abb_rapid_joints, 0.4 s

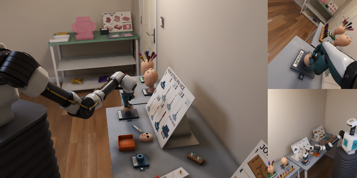R joints 37 8 63 32 -69 -41, 621 -229 68, 4 3 -100, 81 58 5, 2, tips 18 34 106, 18 58 107, 7 43 68, -9 40 60, -21 39 54. Torso joints 414. Base. Camera -492 -878 778, 80 42 -42, 45 -89 -4
MoveAbsJ [37.2,7.8,63.3,31.8,-69.3,-41.4], vmax, fine, tool0;
g_MoveTo 2.1;
Set_thumb [17.5,33.7,106.0];
Set_index [18.4,58.2,107.4];
Set_middle [6.7,43.5,67.8];
Set_ring [-9.4,39.9,60.1];
Set_little [-20.8,39.4,54.5];
Set_torso [413.6];
Set_base [0.0,0.0,0.0];

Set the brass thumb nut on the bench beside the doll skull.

MoveAbsJ [37.0,7.8,63.9,31.7,-69.8,-41.1], vmax, fine, tool0;
g_MoveTo 0.0;
Set_thumb [17.8,38.2,103.6];
Set_index [19.4,52.6,104.8];
Set_middle [6.7,43.5,65.2];
Set_ring [-10.4,40.9,56.7];
Set_little [-20.9,40.3,52.2];
Set_base [0.2,0.1,0.0];
